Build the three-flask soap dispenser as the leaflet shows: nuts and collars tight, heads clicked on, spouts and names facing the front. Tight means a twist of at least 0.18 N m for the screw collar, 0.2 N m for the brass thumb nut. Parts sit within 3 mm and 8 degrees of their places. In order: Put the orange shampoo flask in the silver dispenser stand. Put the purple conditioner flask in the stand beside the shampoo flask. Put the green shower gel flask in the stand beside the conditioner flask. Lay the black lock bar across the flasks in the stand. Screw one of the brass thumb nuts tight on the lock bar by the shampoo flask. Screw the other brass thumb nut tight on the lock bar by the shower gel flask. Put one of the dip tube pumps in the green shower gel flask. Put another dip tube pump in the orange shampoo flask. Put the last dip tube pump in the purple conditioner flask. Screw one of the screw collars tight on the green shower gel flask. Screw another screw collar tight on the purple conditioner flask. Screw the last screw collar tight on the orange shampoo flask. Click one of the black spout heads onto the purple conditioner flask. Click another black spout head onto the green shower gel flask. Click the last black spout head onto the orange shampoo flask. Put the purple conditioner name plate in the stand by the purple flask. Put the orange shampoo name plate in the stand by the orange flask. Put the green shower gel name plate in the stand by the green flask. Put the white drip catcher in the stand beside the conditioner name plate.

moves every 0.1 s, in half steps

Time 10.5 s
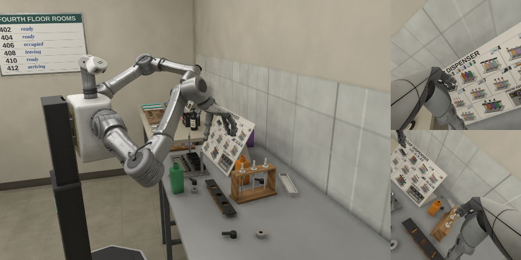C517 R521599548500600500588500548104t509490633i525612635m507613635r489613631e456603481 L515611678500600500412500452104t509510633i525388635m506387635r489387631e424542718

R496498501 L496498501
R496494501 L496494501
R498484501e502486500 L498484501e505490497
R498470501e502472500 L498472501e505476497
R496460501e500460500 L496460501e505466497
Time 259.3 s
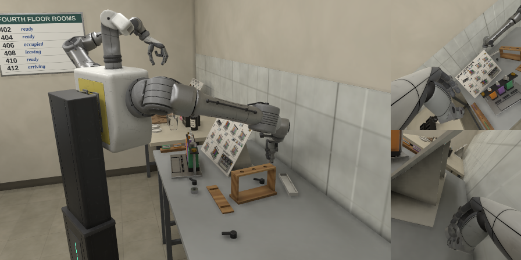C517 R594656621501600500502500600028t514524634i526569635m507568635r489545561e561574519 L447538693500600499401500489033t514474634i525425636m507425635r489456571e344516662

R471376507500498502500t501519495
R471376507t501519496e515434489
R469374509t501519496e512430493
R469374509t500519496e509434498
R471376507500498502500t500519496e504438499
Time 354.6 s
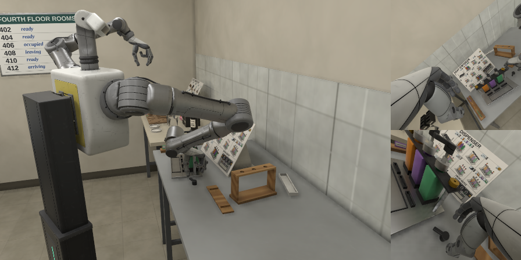C517 R496660593500600500582500557060t512513634i525588635m507589635r489543571e538574527 L427538688500600500401500489033t514474634i525425636m507425635r489456571e324516656

R499514496
hold
hold
R499514498t500502500i500498500m500499500
R496530499t501505500i500495500m500495500
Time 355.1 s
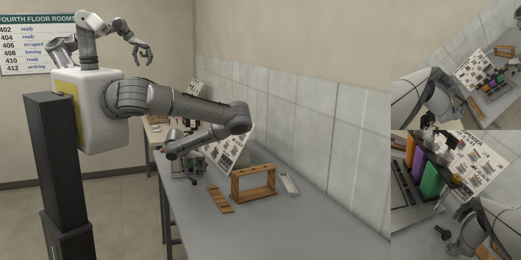C517 R496663592500600500583500556059t512513634i525588635m507589635r489543571e537577526 L426538688500600500401500489033t514474634i525425636m507425635r489456571e325516656

R496538499
R499534498t501505500i500495500m500496500e491520504
R499526496t501504500i500496500m500496500e493514502
R499516496t501504500i500496500m500496500e496510501
R499508498i500496500m500496500e498504501
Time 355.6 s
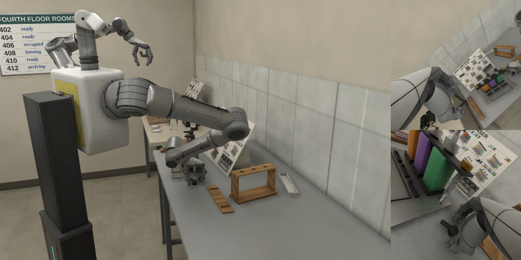C517 R495672592500600500583500556045t514520634i525581635m507582635r489543571e535582527 L426538688500600500401500489033t514474634i525425636m507425635r489456571e325516656

Rt501503500i500496500m500496500
Rt501503500i500496500m500496500
Rt501503500i500497500m500496500
Rt500503500i500497500m500496500
Rt500503500i500497500m500496500
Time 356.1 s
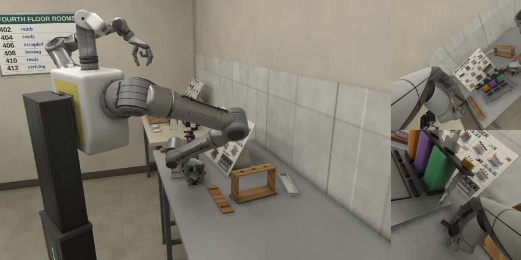C517 R495672593500600500583500556035t514524634i525575635m507576635r489543571e535582527 L426538688500600500401500489033t514474634i525425636m507425635r489456571e324516656

Rt501503500i500497500m500496500
Rt501503500i500497500m500496500
Rt501503500i500497500m500496500
Rt500503500i500497500m500496500
Rt501503500i500497500m500496500
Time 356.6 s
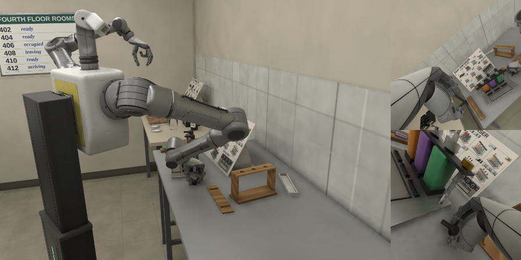C517 R495672593500600500583500556025t515528634i525570635m507569635r489543571e535582527 L426538688500600500401500489033t514474634i525425636m507425635r489456571e324516656

Rt501503500i500497500m500496500
Rt501503500i500497500m500496500
Rt501504500i500497500m500496500
Rt500499500i500497500m500501500
Ri500497500
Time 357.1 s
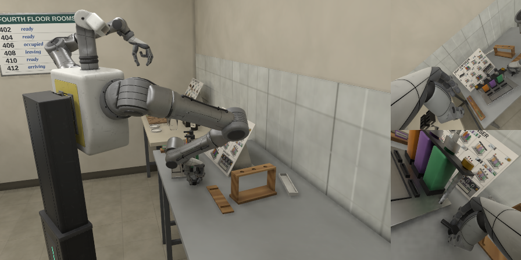C517 R495672593500600500583500556019t515531634i525566635m507566636r489543571e535582527 L426538688500600500401500489033t514474634i525425636m507425635r489456571e324516656

Ri500496500
Rt500501500i500501500
Rt501509498i499498499m500496498
Rt501515496i499496498m500493497r500500497
Rt501513497m500494498
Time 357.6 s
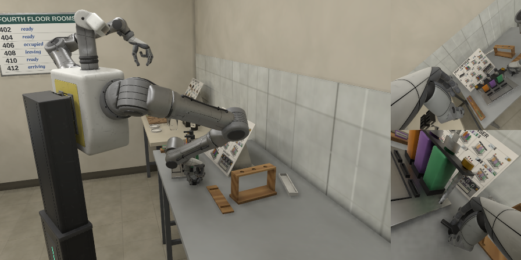C517 R495672593500600500583500556018t516532634i525565635m507566634r489543570e535582527 L426538688500600500401500489033t514474634i525425636m507425635r489456571e324516656

Rt501514497i499493498m500493498r500500497
Rt501516495i499491497m500492497r500500497
Rt501518495m499491497r500500497
Rt501519494i498490497m499490496r500500497
Rt501519494r500501497
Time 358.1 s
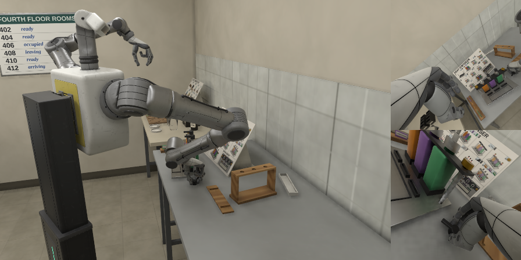C517 R495672593500600500583500556016t516533634i526564635m506565635r489543565e535582527 L426538688500600500401500489033t514474634i525425636m507425635r489456571e324516656

Rt501520494i498489497m500490496r500501497
Rt501521493i498489496r500501497
Rt501521493m500489496r500501498
R500480498t501522493i498489496
R500454498t501523492m499489495r500502499
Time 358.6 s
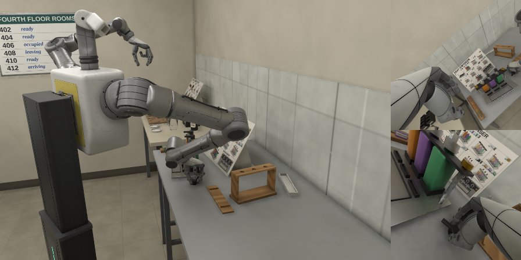C517 R495670593500600500583500556016t516533634i525564635m507565635r489545561e535582527 L426538688500600500401500489033t514474634i525425636m507425635r489456571e324516656

R500426500t501523492e518452502
R500406502500498500500t502525491i498488495m499488494e519436507
R499388504500496500500t502526490i498487495e519422507
R499378506500496500500t502526490m500488494e520414503
R499376506500496502500t502526490e516410500
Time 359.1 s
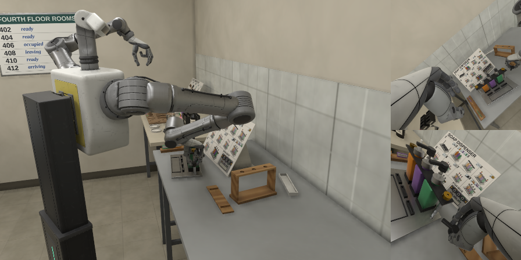C517 R495645594500600501581499558015t516533634i526564635m506565635r489546561e540565527 L426538688500600499401500489033t514474634i525425636m507425635r489456571e324516656

R499376506498496500500t501526491e512410501
R498376516498492500500t501526491e508404502 Le505500503
R497382530500486500500t501526490e501404504
R496406559500472500500t501526490
R494440589500458500500t501526490
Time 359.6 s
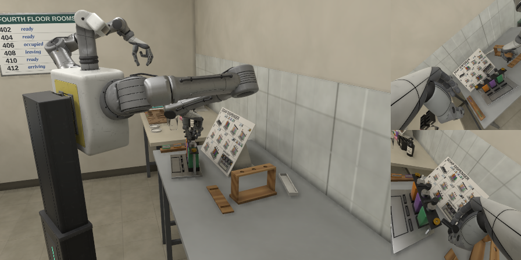C517 R494615602500600501573500568015t516533634i526564635m506565635r489546561e541541528 L426537688500600500401500489033t514474634i525425636m507425635r489456571e324516656

R495468612500448502500t501526490
R493488620501444502500t501526490e483488537
R493496622504444501500t501526491e478494546
R493498620504444501500t501526491e475498550
R493496620506444501500t501526491e470498554
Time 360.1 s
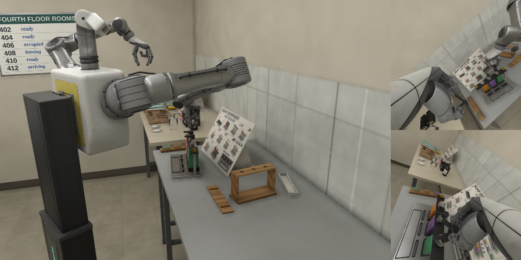C517 R492611634499600499532501595015t516533634i526564635m506565635r489546561e536536540 L427538688500600500401500489033t514474634i525425636m507425635r489456571e324515656

R493498620506444501500t501526490
R494502618504444501500t501526490
R493512610504448501500t501526490i497487495
R495526585506462501500t501526490
R498540551506476501500t501526490
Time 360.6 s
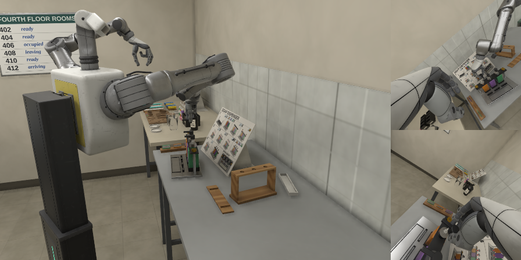C517 R490613662498600499488501599015t516533634i526564635m506565635r489546561e522535558 L426538688500600500401500489033t514474634i525425636m507425635r489456571e324516656

R501542523504488501500t501526490
R502530509504494499500t501526491e486524515
R500516500t501526491
R499506498t501526490
Rt501526490
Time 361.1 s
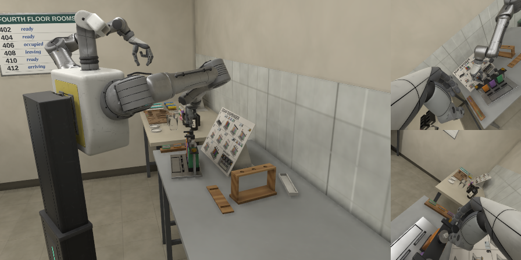C517 R490621667498600501479498598015t516533634i526564635m506565635r489546561e519540562 L427537688500600500401500489033t514474634i525425636m507425635r489456571e324516656

Rt501526490
Rt501526490
R499502496500502498500t501526490
R497506495499506496500t501526491
R495508497499506494500t501526491
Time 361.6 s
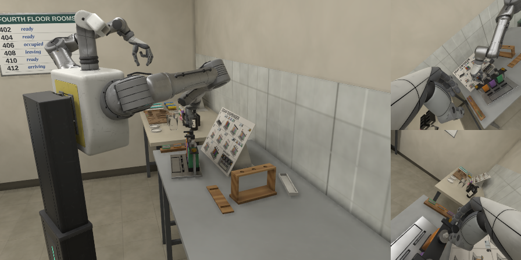C517 R490622667499600501481499598015t516533634i526564635m506565635r489546561e519540562 L426538688500600500401500489033t514474634i525425636m507425635r489456571e324516656

R496508499501504494500t501526491
R499506498t501526490
R499506496t501526490
R499506496t501526490
Rt500526490
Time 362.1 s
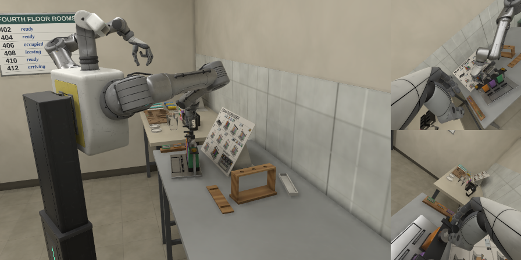C517 R490624668502600502483499599015t516533634i526564635m506565635r489546561e519542562 L426537688500600500401500489033t514474634i525425636m507425635r489456571e324516656

R499498498t500526490
Rt500526490
Rt500526490
Rt500526490
Rt500526490
Rt500526490
Rt500526491
R497502495t500526491
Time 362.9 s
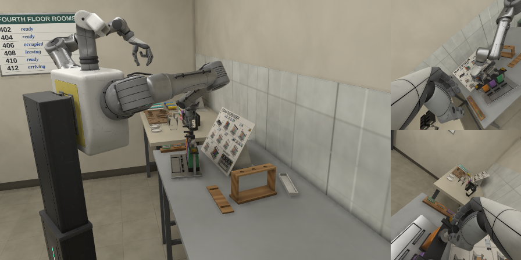C517 R490624668502600501483499599015t516533634i526564635m506565635r489546561e518542562 L426538688500600500401500489033t514474634i525425636m507425635r489456571e324516656

R497508495502500499500t500526490
R499510496t500526490
R499512496t500526490
R499512498t500526491
R499512498t500526491
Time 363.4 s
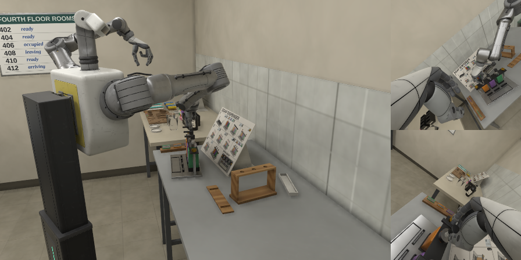C517 R489625668503600503483498599015t516533634i526563635m506564634r489546561e519543562 L426537688500600500401500489033t514474634i525425636m507425635r489456571e325516656

Rt500526490
R499510496t500526490
Rt500527490
R499510496t500526490
Rt500526490
Rt500526490
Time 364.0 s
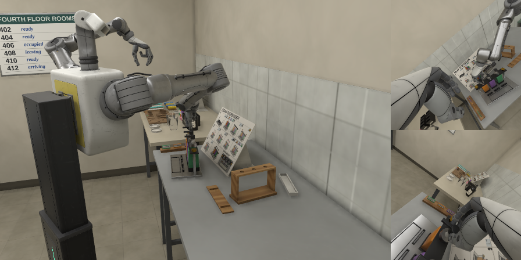C517 R489625668503600503483498599015t516533633i526563635m506564634r489546561e519544562 L426538688500600500401500489033t514474634i525425636m507425635r489456571e325516656

R499508496498500500500t500531488i497486494m500487494
R501512496493496502500t501532487i497485494m500486494
R500514498493496504500t501533487
R500512498495498503500t501533487
R499514496t501533487m498486494
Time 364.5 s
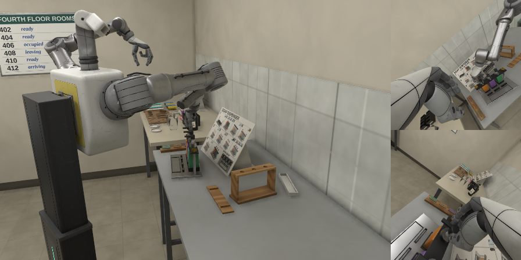C517 R490626668501600499481501598014t516533633i526562634m508564634r489546561e517543564 L426537688500600500401500489033t514474634i525425636m507425635r489456571e325516656

R499516496t501533487
R499518496t501533487
R499518496t501533487
Rt504534486
Rt504534486
Rt504534486
Rt503530489i497488496m500488495r500500499
R499514496t502524492i497491497m500491496
Rt502520494i498493498m500492497
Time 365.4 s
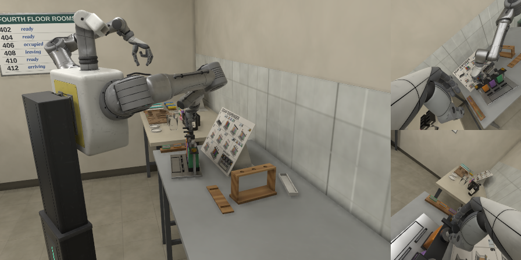C517 R489627668501600499481501598015t516532634i525563635m507564634r489546560e517543564 L426537688500600500401500489033t514474634i525425636m507425635r489456571e325516656

R499512496t501518495i498494498m499494498
R499510496t501516495i499495498m499495498
Rt501515496i499496499m500495499
Rt501514497m500496499
Rt501513497i499496499
Rt501513497m500496499
R499498498500500500500t501513497
Rt501513497
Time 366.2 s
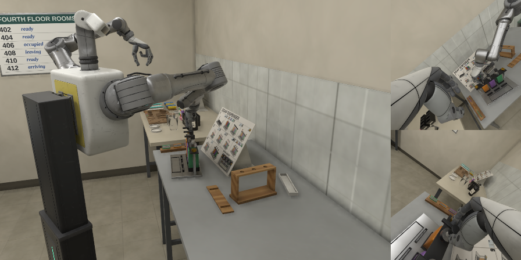C517 R489626668502600499481502598016t515531634i525563635m507564635r489546560e517543564 L426538688500600500401500489033t514474634i525425636m507425635r489456571e325516656

Rt501513497
Rt501513497
Rt501513497
R499498496t501513497
Rt501513497
Rt501513496
Rt501513496
R499498496t501513496
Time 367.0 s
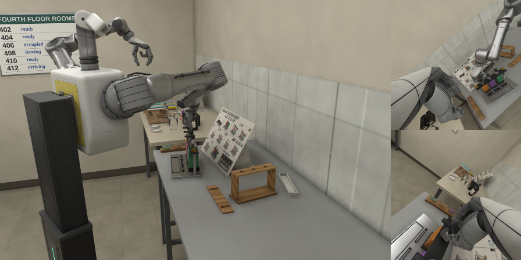C517 R489626668501600499481502598016t515532634i525564635m507564635r489546560e517542564 L426538688500600500401500489033t514474634i525425636m507425635r489456571e325516656

Rt501513497
Rt500512497
Rt500512497
Rt500509498i500497499m500496499
R501506496t500503499i500499499m500499499
R501512494t500499500i500501500m500501500
hold
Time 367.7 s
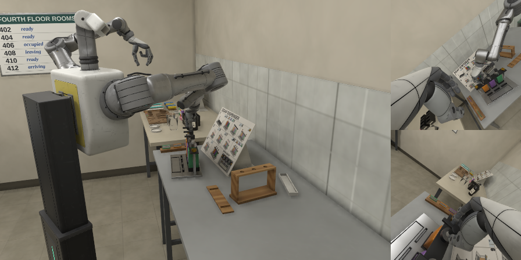C517 R489627668501600499481502598018t515530634i526565635m507565635r489546560e517543564 L426537688500600500401500489033t514474634i525425636m507425635r489456571e324516656

R499508496i500501500m500501500
Rt500499500i500501500m500501500
Rt500497500i500503500m500503500
Rt499494499i500509500m500508500r500499503
Rt499495500r500499505
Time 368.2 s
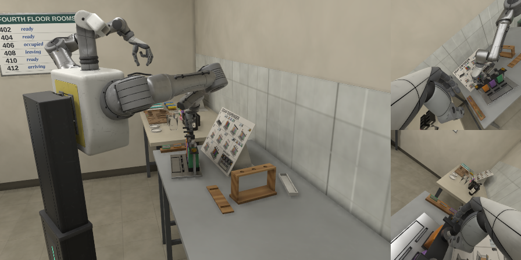C517 R489628668501600499481502598028t515526634i526571635m507571635r489546561e517544564 L426538688500600500401500489033t514474634i525425636m507425635r489456571e324516656

Rt500498500r500499506
Rt500501501m500502501r500499506
Rt500502500r500499506
R499494496r500499505
R502476490r500499503
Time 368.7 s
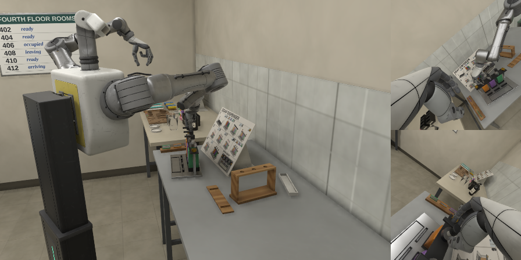C517 R489627668501600499481502598032t515526634i526574635m507575636r489544570e517544564 L426538688500600500401500489033t514474634i525425636m507425635r489456571e324516656

R509456482
R521448456500504500500
R534446430500506502500e547454442
R545446410500508502500e556452425
R551444403500508502500e554450416
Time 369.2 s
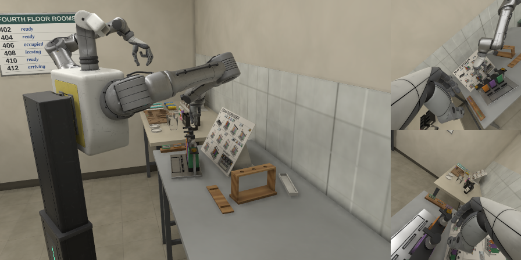C517 R498614653501600499486501599032t515526634i526574635m507575636r489544571e528533551 L427537688500600499401500489033t514474634i525425636m507425635r489456571e324516656

R551442401500508502500
R549442401498508501500
R549442401498508501500
R551442401498508500500e525448405
R551442401498508500500e518446401
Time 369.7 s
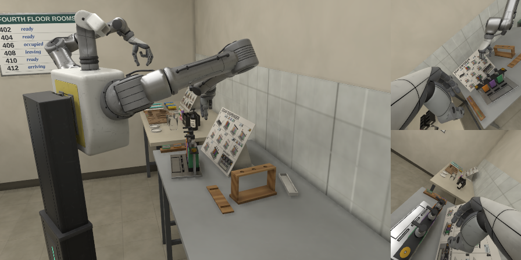C517 R510600630501600500492500600032t515526634i526574635m507575636r489544571e539521524 L426538688500600499401500489033t514474634i525425636m507425635r489456571e324516656

R551442401498508501500e510448402
R552442399498508501500e504452400
R551442401498508501500e498456399
R551442401498508501500e492460399
R551442401498508501500e486464398
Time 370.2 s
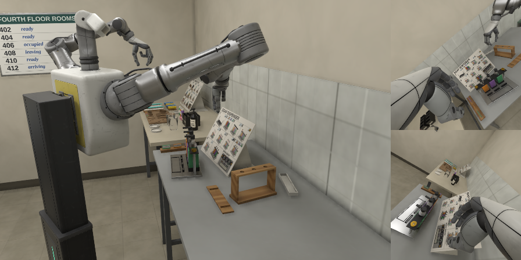C517 R524585605500600500500500600032t515526634i526574635m507575636r489544571e541509495 L427538688500600499401500489033t514474634i525425636m507425635r489456571e324516656

R551442401498508501500
R551440401498508500500
R551440401498508500500
R551442401498510501500
R551442401498510501500
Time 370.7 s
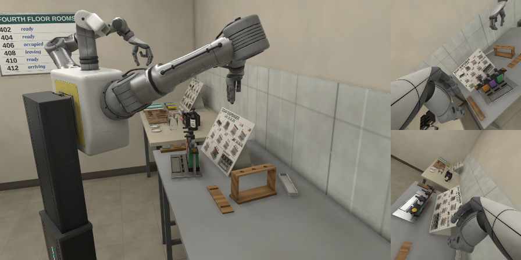C517 R539568577500600500509500600032t515526634i526574635m507575636r489544571e535505466 L426537688500600499401500489033t514474634i525425636m507425635r489456571e324516656

R551442403498508501500e465496417
R551440403498508500500
R551440403498508500500
R551440401498508501500
R551440403498508501500
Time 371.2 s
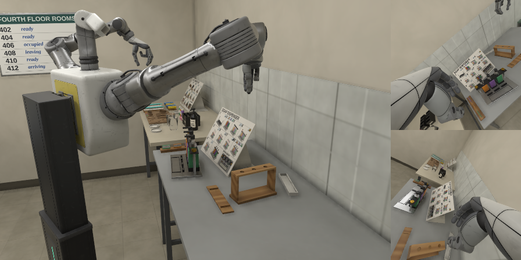C517 R553552552500600500516500599032t515526634i526574635m507575636r489544571e525507444 L427537688500600499401500489033t514474634i525425636m507425635r489456571e325516656

R548442405498508500500
R547444411498508500500
R540452423498506501500
R531462440498504501500
R520474460498504500500
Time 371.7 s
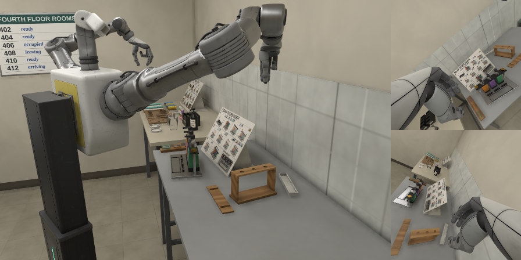C517 R564540532499600500522500598032t515526634i526574635m507575636r489544571e519511434 L427537688500600500401500489033t514474634i525425636m507425635r489456571e325516656

R513482474
R506490485
R499496494500500500500
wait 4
R498498500
hold
